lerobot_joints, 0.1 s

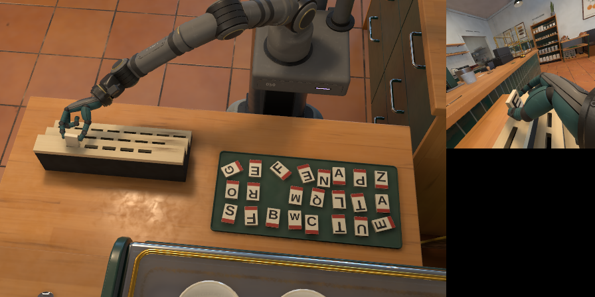R joints 42 58 -30 74 -37 -37 123, 475 -550 150, 91 -6 -41, -2 -99 11, 18, tips 12 18 104, 13 60 105, 5 39 52. Torso joints 520. Base. Camera 1171 -79 1334, -51 -6 -86, -10 99 -1
{"j1.pos": 42.0, "j2.pos": 58.1, "j3.pos": -29.9, "j4.pos": 74.0, "j5.pos": -37.3, "j6.pos": -37.1, "j7.pos": 122.6, "grip.pos": 23, "thumb_x.pos": 12.3, "thumb_y.pos": 18.4, "thumb_z.pos": 104.4, "index_x.pos": 12.9, "index_y.pos": 60.0, "index_z.pos": 105.2, "middle_x.pos": 5.3, "middle_y.pos": 38.6, "middle_z.pos": 51.7, "t1.pos": 519.5, "forward.pos": 0.0, "left.pos": 0.0, "turn_left.pos": 0.0}

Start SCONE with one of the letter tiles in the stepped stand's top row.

{"j1.pos": 43.5, "j2.pos": 58.4, "j3.pos": -28.4, "j4.pos": 72.5, "j5.pos": -41.7, "j6.pos": -35.9, "j7.pos": 127.8, "grip.pos": 4, "thumb_x.pos": 13.0, "thumb_y.pos": 27.5, "thumb_z.pos": 102.4, "index_x.pos": 14.0, "index_y.pos": 49.4, "index_z.pos": 103.0, "middle_x.pos": 5.3, "middle_y.pos": 37.6, "middle_z.pos": 52.8, "t1.pos": 519.5, "forward.pos": 0.1, "left.pos": 0.1, "turn_left.pos": 0.0}
